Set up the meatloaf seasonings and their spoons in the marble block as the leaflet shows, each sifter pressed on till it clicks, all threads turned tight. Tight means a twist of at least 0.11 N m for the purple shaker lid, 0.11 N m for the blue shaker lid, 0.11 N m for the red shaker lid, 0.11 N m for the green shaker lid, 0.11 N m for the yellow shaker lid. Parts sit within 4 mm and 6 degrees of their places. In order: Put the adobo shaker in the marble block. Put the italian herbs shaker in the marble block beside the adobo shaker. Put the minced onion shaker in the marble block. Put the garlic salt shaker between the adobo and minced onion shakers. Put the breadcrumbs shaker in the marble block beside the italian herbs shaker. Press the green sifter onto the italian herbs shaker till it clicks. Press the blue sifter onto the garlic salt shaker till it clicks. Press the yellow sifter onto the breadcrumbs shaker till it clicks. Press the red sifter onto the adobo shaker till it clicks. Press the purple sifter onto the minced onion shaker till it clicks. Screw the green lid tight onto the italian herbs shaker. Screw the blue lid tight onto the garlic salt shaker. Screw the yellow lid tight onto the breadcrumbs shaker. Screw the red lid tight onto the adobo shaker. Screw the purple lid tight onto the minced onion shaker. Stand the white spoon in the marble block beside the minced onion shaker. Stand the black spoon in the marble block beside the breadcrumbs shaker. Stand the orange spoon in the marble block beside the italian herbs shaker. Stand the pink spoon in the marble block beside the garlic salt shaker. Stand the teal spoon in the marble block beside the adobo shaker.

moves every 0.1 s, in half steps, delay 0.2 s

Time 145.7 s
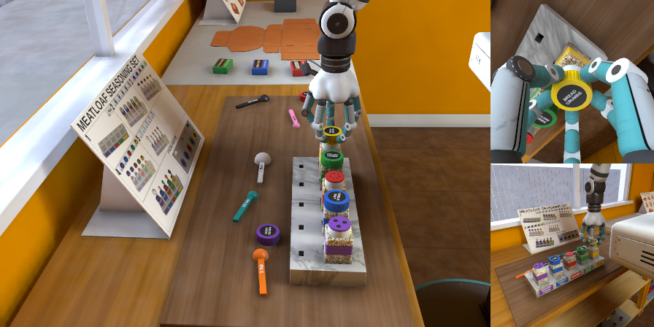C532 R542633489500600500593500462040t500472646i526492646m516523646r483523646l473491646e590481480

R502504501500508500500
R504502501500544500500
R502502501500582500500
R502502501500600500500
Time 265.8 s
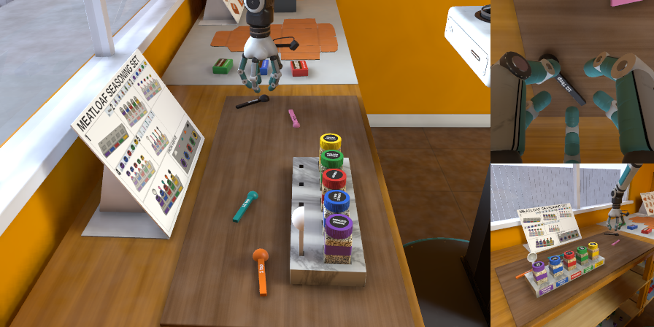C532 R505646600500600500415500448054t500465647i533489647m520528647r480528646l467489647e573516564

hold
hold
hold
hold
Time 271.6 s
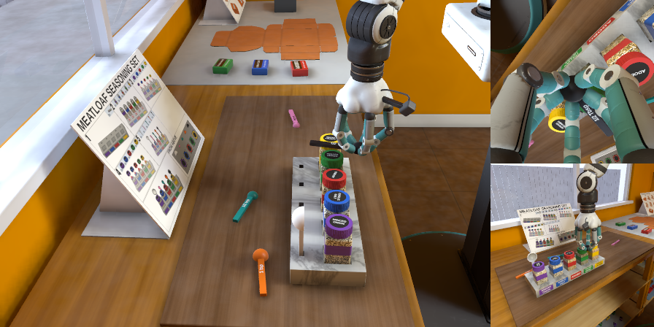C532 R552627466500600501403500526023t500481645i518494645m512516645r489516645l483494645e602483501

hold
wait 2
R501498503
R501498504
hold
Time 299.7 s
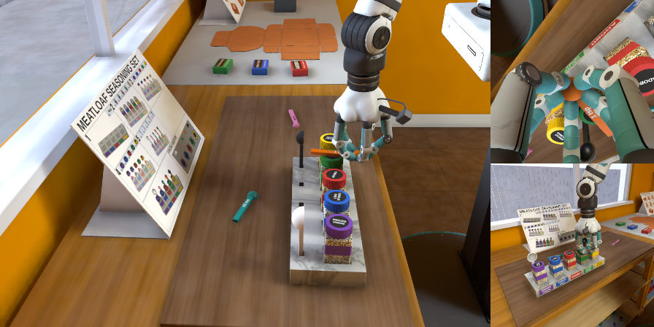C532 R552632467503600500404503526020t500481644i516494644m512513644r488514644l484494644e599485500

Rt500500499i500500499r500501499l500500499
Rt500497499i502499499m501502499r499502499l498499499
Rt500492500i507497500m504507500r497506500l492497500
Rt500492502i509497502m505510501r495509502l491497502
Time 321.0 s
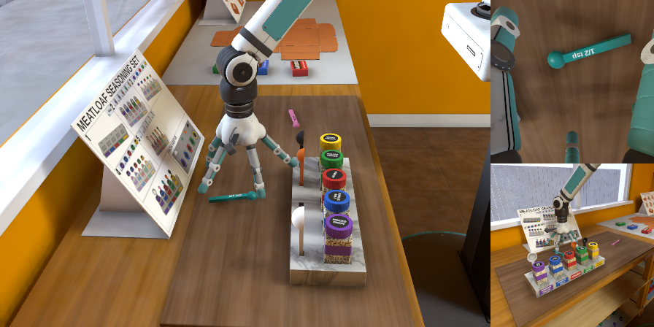C532 R491650480500600500458500591158t500409647i610464631m552572647r448572647l390464632e566522505

R503412505499504502500t500511500m494492500r506492500
R507394511500508500500t500510500m494492500r506492500
R521416545500510500500t500507500m494492500r506491500
R539458585500510500500t500506499m494491499r506491499
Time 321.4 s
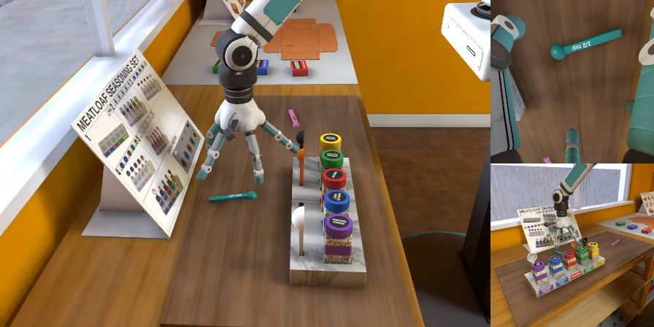C532 R492636480499600500459500591142t500421647i610464632m546564647r454564647l387463629e571510507

R548502607501512498500t500505499m494491499r506491499
R551530612501514498500t500506500m493491500r506492500
R553542613500514500500t500507500m493491500r506492500
R553544613500512500500t500508500m493491500r507491500
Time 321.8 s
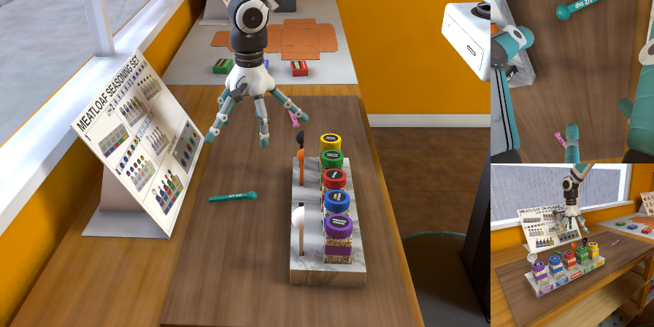C532 R500630498500600500468500595119t500429647i610464632m539553646r461554646l387463629e576500517

R553542613500512500500t500508500m493491500r507490500
R555542613500514500500t500509500m493491500r507490500
R552542615502514501500t500509500m493490498r507490499
R553544613503512499500t500508500m493490495r507491495
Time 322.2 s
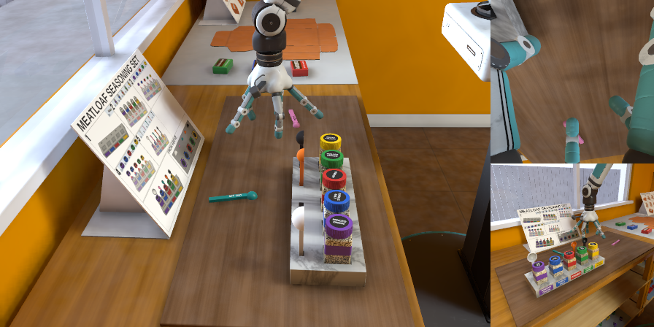C532 R511640523500600499477500597096t500438647i610464632m531543646r469543647l387463629e576498529

R552542608501510498500t500509500m494491491r507491491
R548540603500510500500t500510500m494492489r506491489
R539532585502508501500t500511497m494492491r506492491
R530522563502504501500t500511493m494492495r506492495
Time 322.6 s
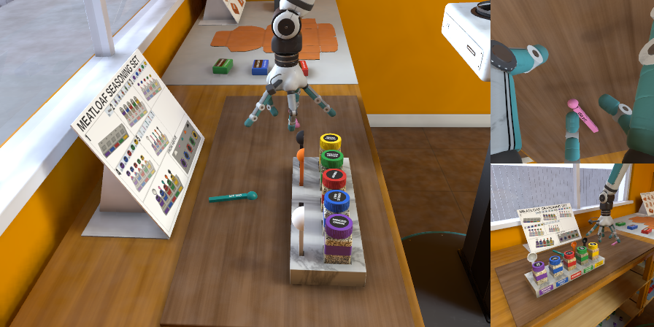C532 R523650547500600499486501599068t500450647i610464632m522530639r478531640l387463629e575500542

R518512535t500511489m497496498r503497497
Rt500510489m498497499r502497499
R502498501t500510493m499498500r501498500
Rt500506499i503499497m499499500r501499500
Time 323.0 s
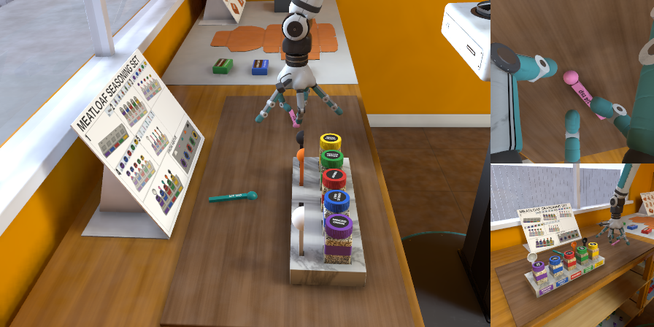C532 R528654559500600500489500599046t500464638i610464632m516523633r483523633l387463629e575502548

Rt500499503i502499498m498497499r502497499l502501502
Rt500496501i503499497m500499500r501499500l501500500
Rt500500498
Rt500505497l499500499
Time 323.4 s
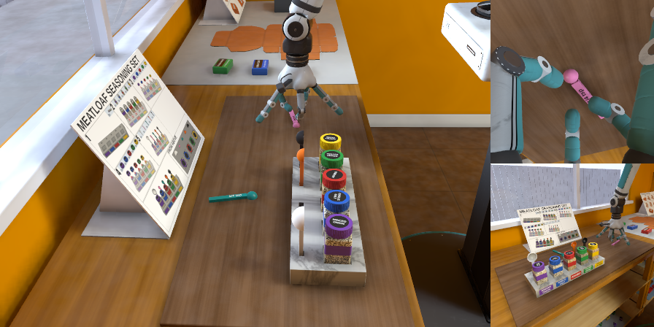C532 R528654559500600500489500599039t500470636i609464632m515521632r485521632l388463630e575502547

Ri504499496m500501500
hold
R502508501500502500500
R501530503i503499498
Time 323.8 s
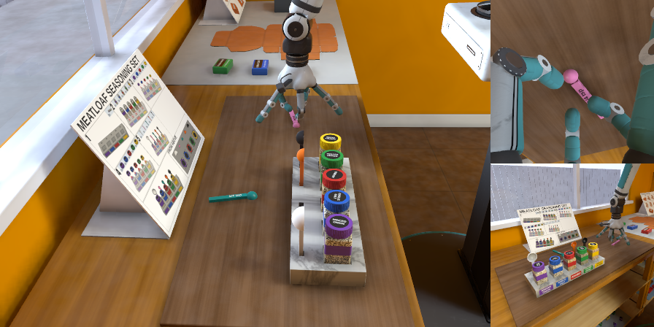C532 R528654559500600500489500599036t500473633i610464632m515521632r485521633l387463629e575502547

R501544503
R502542501
R502530501i502499498
R502514501
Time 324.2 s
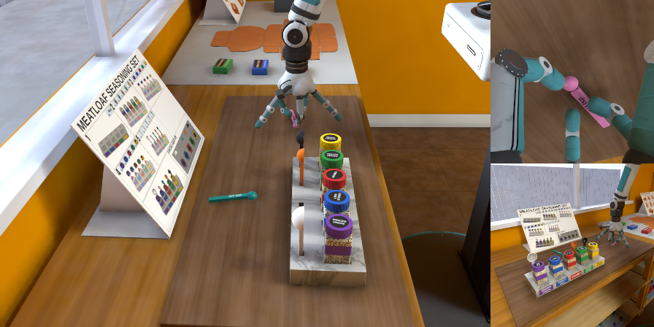C532 R528661559500600500490500599036t500474633i611464630m515521632r485521633l387464629e571508548

hold
hold
Rt500502500m499498500r501498500
Rt500506500m497495500r503495500
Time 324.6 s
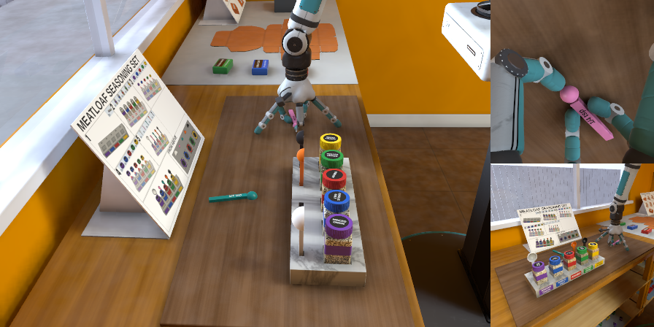C532 R528664559500600500490500599036t500474632i613463629m515521632r485521632l387464629e570509549

Rt500509500m495492500r505492500
Rt500511501m493491501r506491501
Rt500502497i498501502m498498497r502498497l502500502
Rt500506492i495502505m495495492r506495492l506502505
Rt500510487i494502505m491491488r509492488
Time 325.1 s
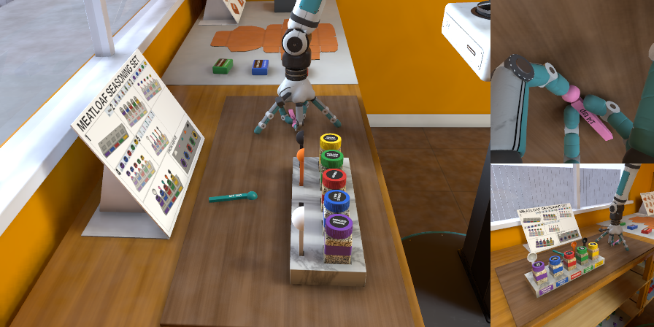C532 R527664559500600500490499599020t500483633i613463629m512515633r488514633l387464629e570509549

Rt500510491i494502505m492492491r508493491l506502505
R502494501t500510495i494502505m491492494r509492495l506502505
R504488501t500507497i494502505m490493495r509495497l506502505
R502474501t500508496i494502505m490492494r510495496l506502505
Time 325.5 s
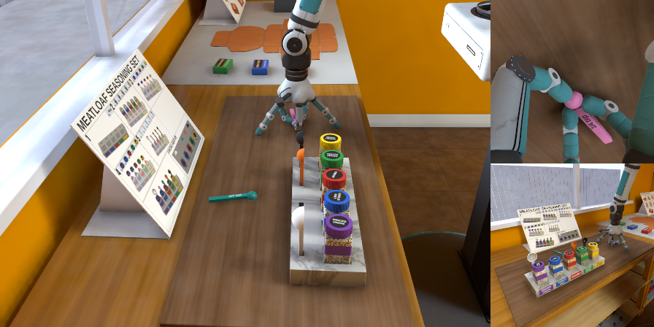C532 R528664559500600500490500599015t500487626i609465633m512512628r489511627l391465633e570509549

R502452501t500509495i494502505m488491492r511493494l506502504
R504428493500494500500t500509494i494502504m488491491l506502504
R505404479500484500500t500509493r512494492l506502504
R509396454500476500500m488491490l507502504
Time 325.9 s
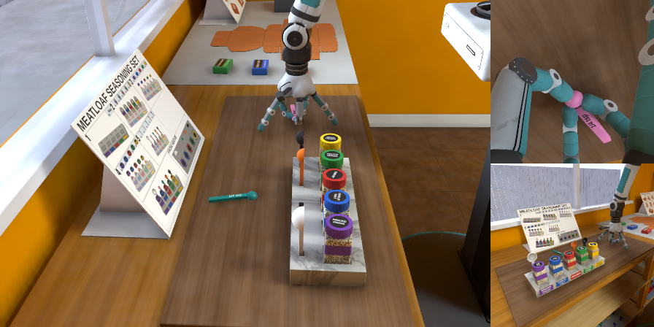C532 R528656559500600500489500599013t500487629i602467638m511512630r489510630l399467639e575501547

R516406427500472500500i496501502l507502504
R520426401501470498500i495501503m487491490
R524450386499466497500i495501503r513495492l504501502
R524468377498464499500
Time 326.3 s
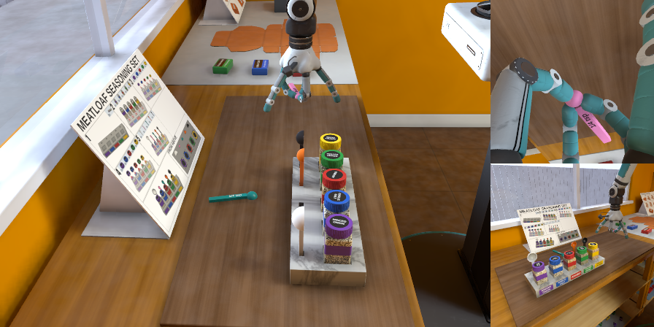C532 R530635546499600501471499596013t500487629i597469642m511512630r489510630l406470643e588487537

R527478376498464499500
R527480374498462499500t500509493i499501500m486491488l502501501
R526482374498460499500
R526482374498460499500
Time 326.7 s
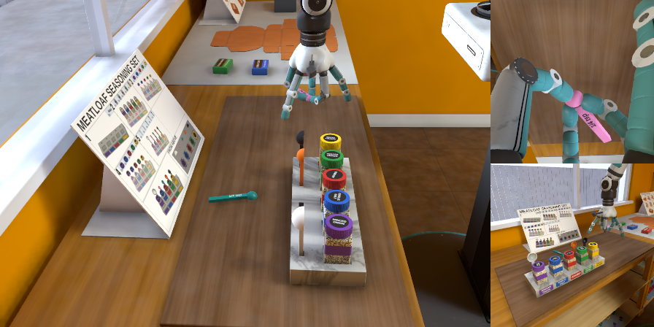C532 R535629519500600501446499584013t500487629i593470644m511512631r490510630l409470644e594482524

R526482374498460499500i497501501r514495491
R526482374498460499500
R524480373498460499500
R526480374498460499500t500508494m485491488r515495491
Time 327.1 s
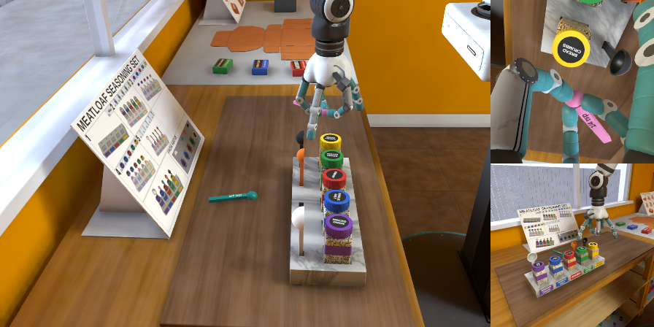C532 R540625491500600501423499564013t500487629i591471644m511512630r490510630l410471645e599481512

R526482374498462499500
R526484374498464499500
R524486373498466499500
R524500377498468499500m484491487
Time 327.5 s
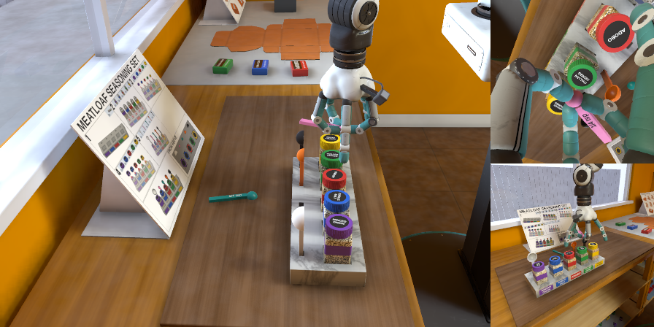C532 R546621462500600501408499539013t500487629i589471645m511512630r490510630l410471645e602483500

R523524387498472499500
R519544413498476499500t500507495r516496490
R510554451498482499500
R504548482497490501500
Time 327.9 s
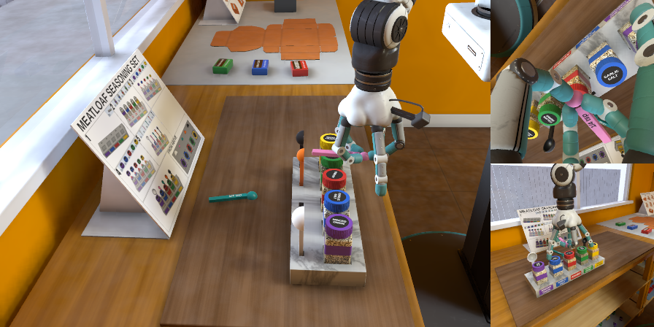C532 R550623436500600501401500516013t500487629i589471645m511512630r490510630l410471645e601491487

R503524499497496501500m483491486
hold
hold
R502498501m482491486r517496490
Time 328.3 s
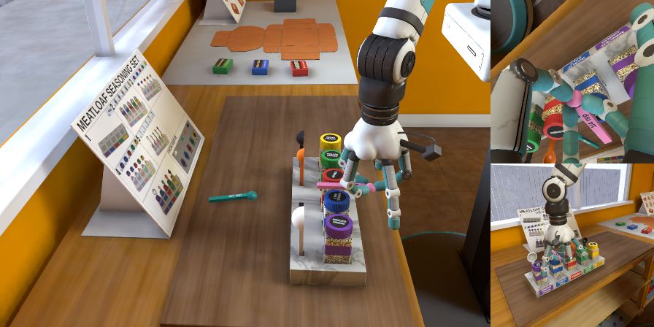C532 R551632432500600500400500509013t500487629i589471645m511512630r490510630l410471645e600495483

R502502501499498502500
R503510503500490506500
R505518504500488506500
R505522504501492504500
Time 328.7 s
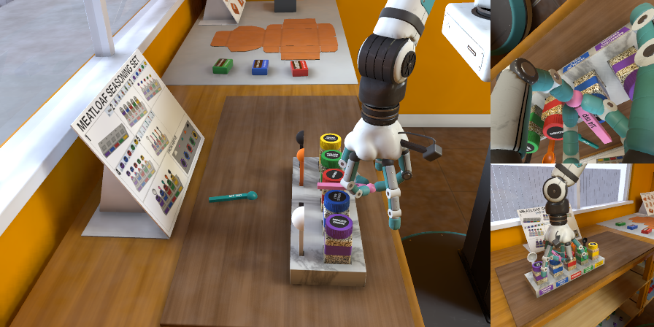C532 R551632432499600500400499508013t500487629i589471645m511512630r490510630l410471645e600495483

R503518503499496504500t500506496m481491485r518496489
R502508501499498502500
hold
Rm481491484r519497489
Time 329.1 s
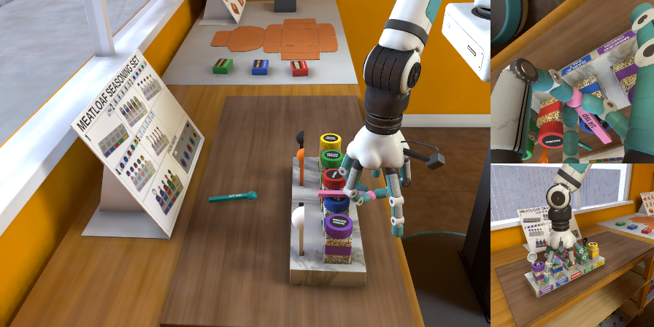C532 R551637432495600500400495502013t500487629i589471645m511512630r490510630l410471645e599497482

hold
Rt500503498m489494492r508495494
Rt500501500m499499500r501499500
Rt500499500m500500501r500501500
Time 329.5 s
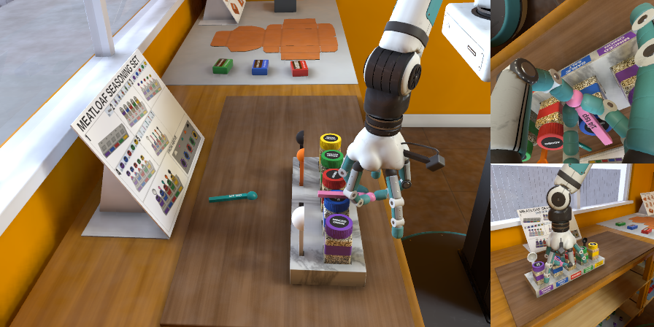C532 R551637432496600500400496502013t500487630i589471645m511512630r490510630l410471645e599497482

Rm500501500
Rt500499499m500501499r501501499
R503498503t500499499r501502499
Rt500495499m502504499r499504499
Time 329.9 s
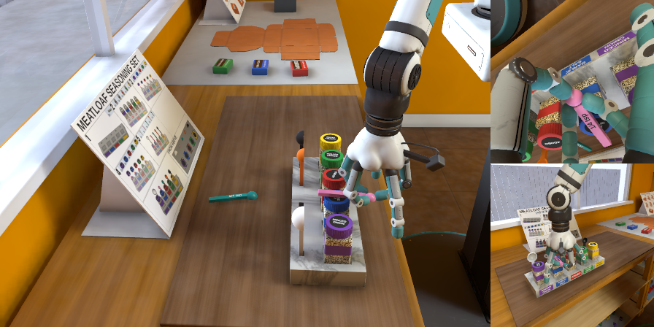C532 R551637432496600500400496502017t500485630i589471645m513513632r488511630l410471645e599497482

Rt500490501i511496494m504509500r496510501l489496494
Rt500487502i513496492m506514501r493515502l487496492
Rt500489503i516495490m505511502l487496492
Ri514495490m502505502r497506502l488496491
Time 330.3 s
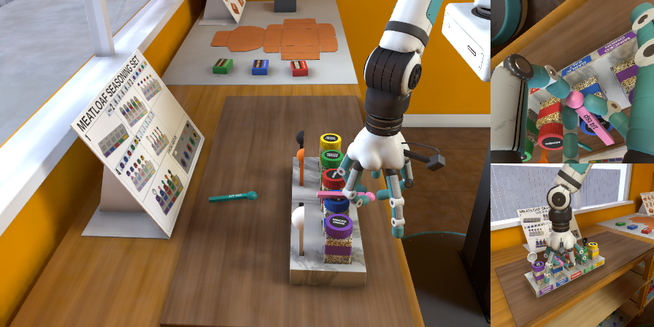C532 R552637432496600500400496502029t500478630i594469642m515519631r486517630l405469643e599497482

Rt500497501i511496492m500500501l489496491
R501492503l492497493
R501478503i503499497
R502474501
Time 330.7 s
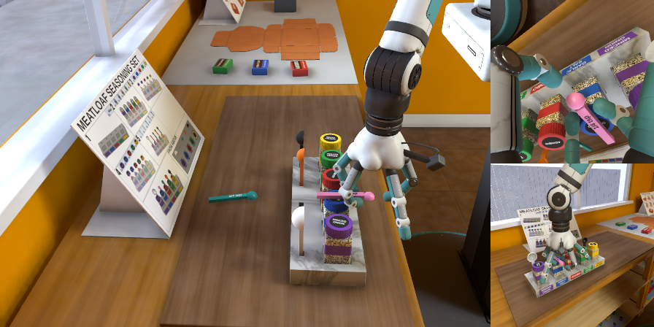C532 R552637432496600500400496502047t500470633i611464631m519526633r481526633l391464632e599496482

Rl499500499
Ri503499497l499500499
R501498503
hold
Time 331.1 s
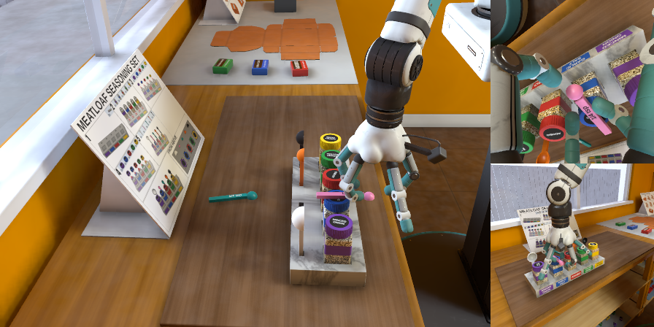C532 R551633432496600500400496502046t500469633i610464632m518525633r481526633l388464630e600495483

hold
Rt500502503i505499495m496495502r504495502l501500500
Rt500506504i500501500l509503507
Ri488504510m496495502r504495502l514505511
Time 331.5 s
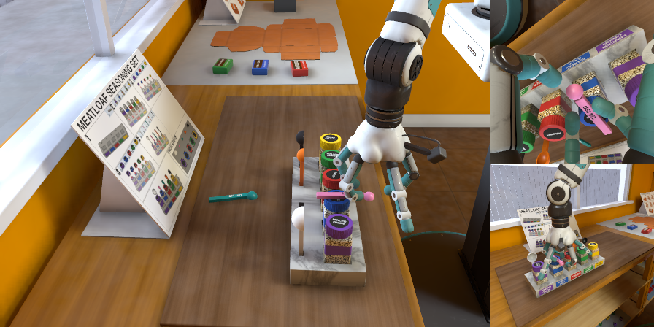C532 R551633432496600500400496502045t500470633i612463630m518524633r482525633l388464629e600495483

Rt500503502m498497502r502496502l514505510
Rt500501502i486504510m500499503r501498503l515505509
Ri485505509m501500503r500500503l515505508
Rt500500501i485505508m501502504r499502504l516505507
